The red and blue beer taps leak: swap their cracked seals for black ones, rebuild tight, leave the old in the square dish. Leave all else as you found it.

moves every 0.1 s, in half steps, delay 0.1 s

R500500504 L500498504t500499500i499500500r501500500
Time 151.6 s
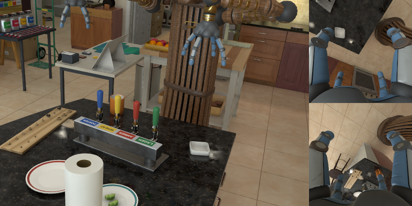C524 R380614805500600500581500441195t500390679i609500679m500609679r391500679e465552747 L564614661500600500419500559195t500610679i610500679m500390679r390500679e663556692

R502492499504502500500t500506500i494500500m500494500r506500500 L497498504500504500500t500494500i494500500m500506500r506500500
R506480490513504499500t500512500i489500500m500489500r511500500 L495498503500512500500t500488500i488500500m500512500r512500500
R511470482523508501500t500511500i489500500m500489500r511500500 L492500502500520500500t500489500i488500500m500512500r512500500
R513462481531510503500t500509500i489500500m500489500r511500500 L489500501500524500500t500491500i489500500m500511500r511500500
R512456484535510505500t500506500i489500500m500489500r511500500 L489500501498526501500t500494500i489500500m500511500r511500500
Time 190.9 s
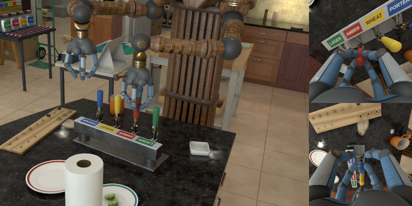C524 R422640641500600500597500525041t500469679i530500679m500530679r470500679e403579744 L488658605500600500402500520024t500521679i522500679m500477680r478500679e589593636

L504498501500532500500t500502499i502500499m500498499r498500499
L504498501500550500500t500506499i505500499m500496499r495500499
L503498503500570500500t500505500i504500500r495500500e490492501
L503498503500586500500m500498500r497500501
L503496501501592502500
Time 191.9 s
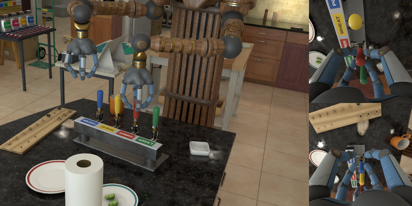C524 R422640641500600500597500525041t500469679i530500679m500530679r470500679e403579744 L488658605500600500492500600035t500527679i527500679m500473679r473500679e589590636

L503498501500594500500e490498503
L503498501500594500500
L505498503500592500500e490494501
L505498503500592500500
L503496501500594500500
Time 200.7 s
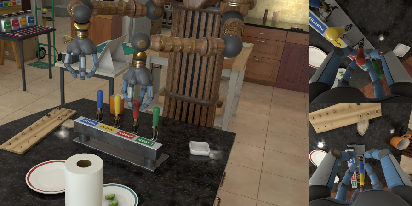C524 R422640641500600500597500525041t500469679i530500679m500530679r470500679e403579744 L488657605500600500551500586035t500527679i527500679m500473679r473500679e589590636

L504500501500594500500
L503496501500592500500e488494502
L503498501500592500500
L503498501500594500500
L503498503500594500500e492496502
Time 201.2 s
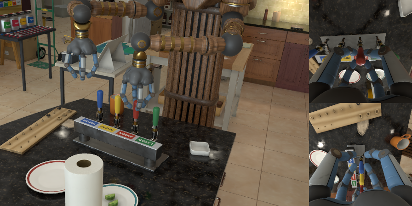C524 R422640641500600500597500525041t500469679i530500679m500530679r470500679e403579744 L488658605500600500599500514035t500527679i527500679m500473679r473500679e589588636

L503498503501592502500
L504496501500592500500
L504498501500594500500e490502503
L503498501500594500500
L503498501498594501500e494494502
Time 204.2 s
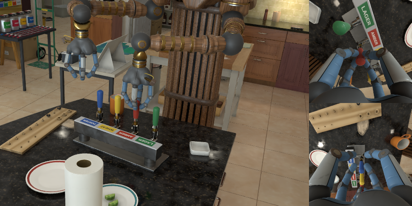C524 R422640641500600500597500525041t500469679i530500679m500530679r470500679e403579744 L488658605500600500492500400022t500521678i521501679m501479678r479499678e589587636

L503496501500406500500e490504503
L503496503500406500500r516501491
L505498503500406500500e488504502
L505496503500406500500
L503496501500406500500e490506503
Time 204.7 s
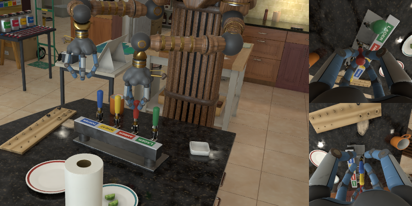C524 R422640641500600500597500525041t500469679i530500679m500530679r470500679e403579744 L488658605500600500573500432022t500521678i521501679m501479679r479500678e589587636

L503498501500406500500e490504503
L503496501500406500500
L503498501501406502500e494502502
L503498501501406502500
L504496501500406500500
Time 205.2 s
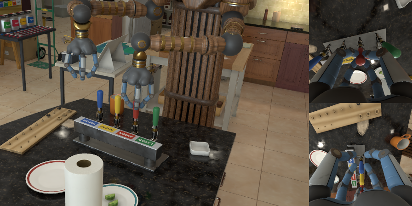C524 R422640641500600500597500525041t500469679i530500679m500530679r470500679e403579744 L488658605500600500599500515022t500521678i521501679m501479679r479500678e589588636

L504498501500406500500e492506502
L503498501500406500500
L503498503500406500500
L503498503498406501500t500489494i483498491m498518490r515501492e492508502
L504498501498406501500
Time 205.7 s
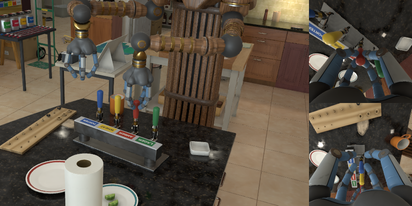C524 R422640641500600500597500525041t500469679i530500679m500530679r470500679e403579744 L488658605500600500549500587022t500521678i521501679m501479679r479500678e589589636

L504498501500406500500e490506503
L504498501500406500500
L503496501500406500500e490506503
L503496501500406500500
L504496501498406501500e494504502
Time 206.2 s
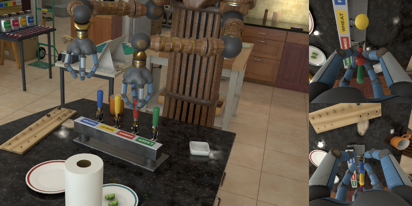C524 R422640641500600500597500525041t500469679i530500679m500530679r470500679e403579744 L488657605500600500462500593022t500521678i521501678m500479679r479500678e589590636

L505496503498406501500
L505496503500408500500e492504502
L503496501501408502500
L503496501500416500500
L503498503500450500500
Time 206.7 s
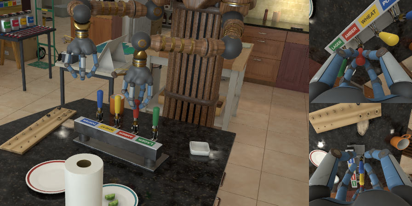C524 R422640641500600500597500525041t500469679i530500679m500530679r470500679e403579744 L488657605500600500404500529022t500521678i521501678m500479679r479500678e589592636

L503498503500484500500
hold
Lt500493496i488499494m500514493r510500495
L503496501
L503488501e490486501
L504478501e492482501
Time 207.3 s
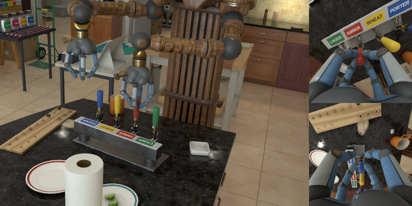C524 R422640641500600500597500525041t500469679i530500679m500530679r470500679e403579744 L488656605500600500401500515023t500522678i521501679m500479679r479500678e589593636

L504468501498502501500t499491496
L505458503t499491496
L506440500500502500500t499491496
R508496499 L512426498
R523496493 L527420491t499490495i486498493m500517491r513500493e505460496
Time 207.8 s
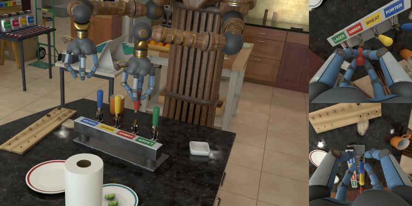C524 R422640641500600500597500525041t500469679i530500679m500530679r470500679e403579744 L489645605500600500401500517023t500521678i521501679m500479679r479500678e589587636

R541496483500502500500 L545422483500496500500t499489494i484499491m500518490r514500492e524456496
R560496470500510500500 L569436472500492500500t499488494i483499491m500519489r515500492
R576496461501516502500 L585458464502490499500t499489494
R588496453499520503500 L596476459502486499500t499489494
R595496450498522501500 L598490458500484500500e566500496
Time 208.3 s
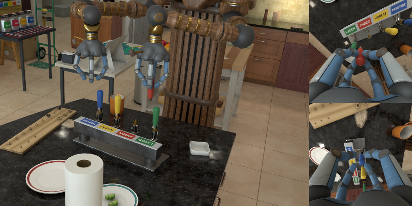C524 R436640633500600500599500517041t500469679i530500679m500530679r470500679e408578736 L505628597500600500401500510022t500521678i521501678m500480678r479500678e600578634

R596496452500522500500 L598496458500486500500e569498499
R594496453500522500500 L598494460500486500500e565502500
R594496453500522500500 L598494460500486500500e559506502
R594498453497520499500 L598496458502486499500e559502506
R596500452497520499500 L598496458502486499500e552498506
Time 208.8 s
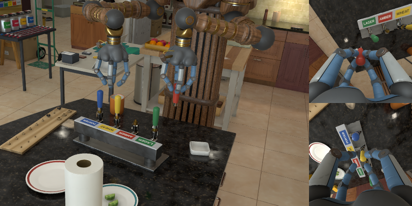C524 R462639619500600501600500495041t500469679i530500679m500530679r470500679e422577718 L532627585499600500400499496022t500521678i521501678m500480678r479500678e621578634

R592502452498522501500 L596492459499484498500
R585520458500522500500 L597494460499484498500
R572540464498522501500 L595496461500486500500
R553564475498524501500 L594494459500486500500e538496509
R533580485497526499500e536554480 L594494459499486498500e535494512
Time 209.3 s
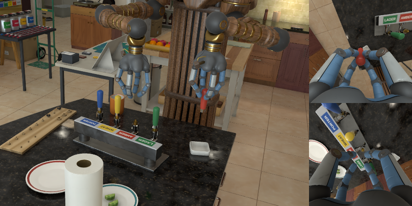C524 R485646606499600501597501474041t500469679i530500679m500530679r470500679e440579703 L559627573499600500402499482022t500521678i521501678m500480678r479500678e638579637

R513586494497528499500 L593494462499486498500e530496509
R503582501497530499500 L593494462499486498500e526498508
R499562503498532501500 L594490459497484499500e526494510
R499544504498528501500 L593492462497484499500t499488494r514500493e519498507
R499524504 L588494465500488500500e509496503
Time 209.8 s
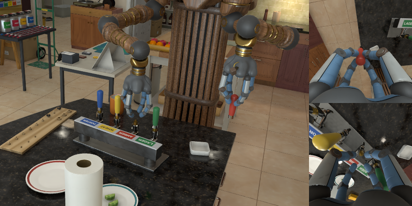C524 R488667604500600500585501448041t500469679i530500679m500530679r470500679e445591700 L586625560500600500405500468022t500521678i521501678m500480678r479500678e650577640

R499510504499504498500 L574496470500490500500e503494501
R497504505 L556496478497492499500t499488494e499494498
R497500503500500500500 L537496486497496499500t499488494
R497500505 L517496494t499488494
L504498501t499488493
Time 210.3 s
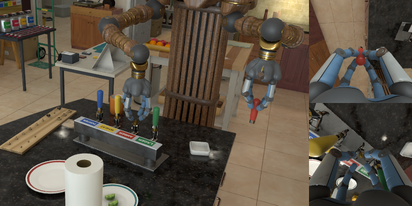C524 R489670604500600500583500445041t500469679i530500679m500530679r470500679e445593700 L603625553499600500408499461022t500521678i521501678m500480678r479500678e655575642

L499496504499500498500t499488493
Lt499488494
Lt499488494m500520489
Lt499488494
Lt499488494
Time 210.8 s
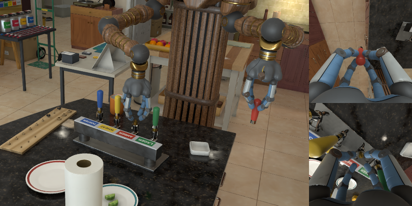C524 R489670605500600500583500445041t500469679i530500679m500530679r470500679e445593701 L603625553500600500408500461022t500521678i521501678m500480678r479500678e655575642

Lt499488494
R497498503 L496498506t498488494
R496498506 L494498506t498488494
R496498506 L494498506t498488494
Lt498488494i484499492
Lt498488493
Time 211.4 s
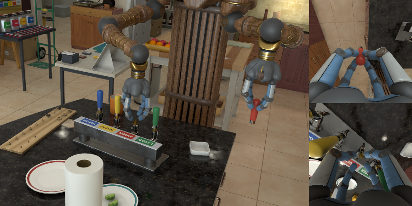C524 R488670605500600500583500445041t500469679i530500679m500530679r470500679e444593701 L602625553500600500408500461022t500521678i521501678m500480678r479500678e655576642

Lt498488493
R499500504 Lt498488493
R502508506 Lt498488494
R504518507 Lt498488494
R504526505 Lt498488494
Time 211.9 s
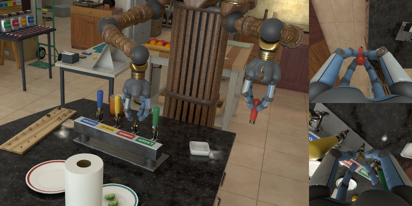C524 R488671605500600500583500445041t500469679i530500679m500530679r470500679e444594701 L602625553500600500408500461022t500521678i521501679m500480678r479500678e655576642

R501532504 Lt498488494
R499534503 Lt498488494m501520489
R499530504 Lt498488494
R499520504 Lt498488493
R499514504 Lt498488493
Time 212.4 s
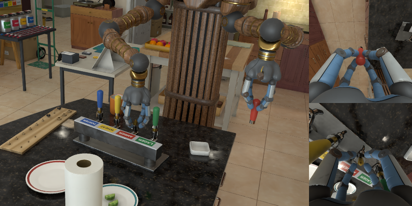C524 R489680605500600500583500445041t500469679i530500679m500530679r470500679e445598701 L602625553500600500408500461022t500521678i521501679m500480678r479500678e655576642

Lt498488493
Lt498488494
R499498503 Lt498488494
Lt498488494
Rt500503500i497500500m500497500r503500500 Lt498488494
Rt500505500i495500500m500495500r505500500 Lt498488493
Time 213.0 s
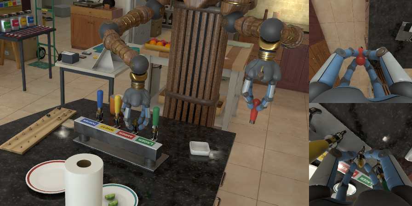C524 R489682605500600500583500445041t500469679i530500679m500530679r470500679e446599701 L602625553500600500408500461022t500521678i521501679m500480678r479500678e655576642

R501500504t500505500i495500500m500495500r505500500 Lt498488493
Rt500505500i495500500m500495500r505500500 Lt498488493
Rt500505500i495500500m500495500r505500500 Lt498488494
Rt500503500i495500500m500495500r505500500 Lt498488494
Ri498500499m500498499r502500499 Lt498488494
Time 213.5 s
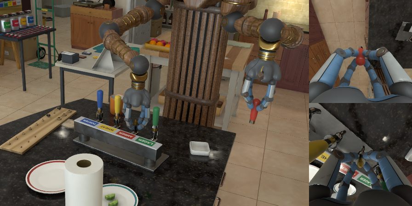C524 R489682605500600500583500445028t500476680i524500680m500524680r476500680e446599701 L602625553500600500408500461022t500521678i521501679m500480678r479500678e655576642

Rt500508495i488500493m500488493r512500493 Lt498488494
Rt500515491i479500487m500479487r521500487 Lt498488493
Rt500518489i474500484m500474484r526500484 Lt498488493
R499496503500498500500 Lt498488493
R499496503500488500500i476499486 Lt498488494
R499496504500476500500 Lt498488494m500520488
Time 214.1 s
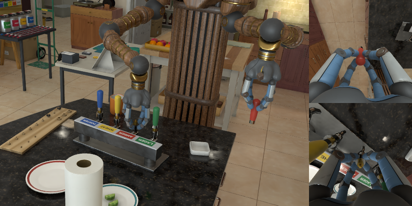C524 R489682605500600500583500445025t500478678i522501678m500522678r478500678e446599701 L602625553500600500408500461022t500521678i521501679m500480678r479500678e655576642

R499496503500468500500 Lt498488494
R499496503500460500500 Lt498488493
R499496504498452501500 Lt498488493
R499496504497444499500 Lt498488493
R499496503500430500500 Lt498488494i484498492
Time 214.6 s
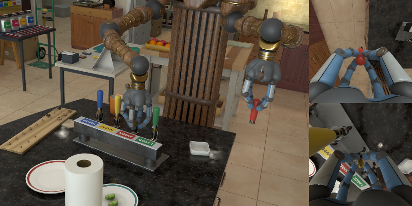C524 R489682605500600500597500475025t500478678i522500678m500522678r478500678e446599701 L602625553500600500408500461022t500521678i521501679m500480678r479500678e655576642

R499494503500420500500 Lt498488494r513500493
R499494504500412500500 Lt498488494
R499496504500406500500 Lt498488494
R499496503500404500500 Lt498488494
R499494503500406500500 Lt498488494
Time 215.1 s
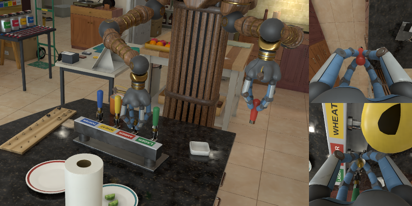C524 R489682605500600500586500550025t500478678i522500678m500522678r478500678e446597700 L602625553500600500408500461022t500521678i521501679m500480678r479500678e655576642

R499494504500406500500 Lt498488494
R499496504500404500500 Lt498488494
R499496503500404500500 Lt498488493
R499494504500404500500e512508492 Lt498488493
R499494504499406498500 Lt498488494
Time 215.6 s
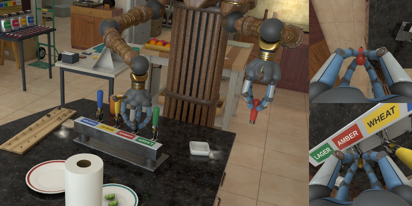C524 R489682605500600500513500599025t500478678i522500678m500522678r478500678e446596700 L602625553500600500408500461022t500521678i521501679m500480678r479500678e655576642

R499496503499406498500 Lt498488494
R499496503500404500500 Lt498488494
R499494504500404500500 Lt498488494
R499494504500404500500 Lt498488494r513500494
R499496503500406500500 Lt498488494
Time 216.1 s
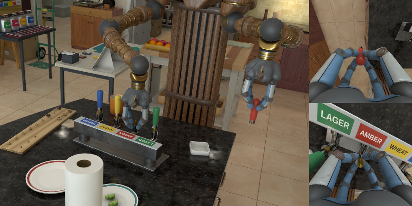C524 R489682605500600500429500570025t500478678i522500678m500522678r478500678e446596700 L602625553500600500408500461022t500521678i521501679m500480678r479500678e655576642

R499494503500406500500 Lt498488493
R499494504500404500500 Lt498488493
R499496503500404500500 Lt498488493
R499496503500404500500 Lt498488493
R499494504500418500500 Lt498488493
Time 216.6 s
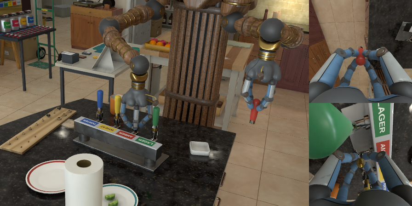C524 R489682605500600500401500487025t500478678i522500678m500522678r478500678e445594700 L602625553500600500408500461022t500521678i521501679m500480678r479500679e655576642

R499496504500454500500 Lt498488494
Lt498488494
Lt498488494
Rr524499486 Lt498488493
Rt500511494i483500491m499483491r516499491 Lt498488493
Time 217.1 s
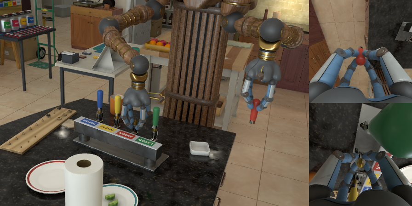C524 R489682605500600500413500450025t500478678i522500678m500522678r478500678e445594700 L602625553500600500408500461022t500521678i521501679m500480678r479500679e655576642

R499496503500504500500t500503499i496500498m500496498r504500498 Lt498488493
R499496503500508500500t500499500i501500500m500501500r499500500 Lt498488494
R499496504500510500500t500499500i501500500m500501500r499500500 Lt498488494
R499496504500516500500t500498500i502500500m500502500r499500500 Lt498488494
R499498503500532500500t500498499i502500499m500502499r498500499 Lt498488493
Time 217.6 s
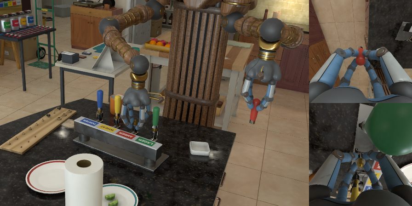C524 R489682605500600500410500456029t500476679i524500679m501524679r476501679e446594700 L602625553500600500408500461022t500521678i521501679m500480678r479500679e655576642

R499498503500552500500t500497499i502500499m500502499r497500499 Lt498488493
R499498504500574500500t500498500r498500500 Lt498488493
R499498504498588501500i502500500m500502500 Lt498488494
R499498504498592501500t500499501i502500501m499502501r499500501e506514500 Lt498488494
R499498504500594500500r499499501 Lt498488494
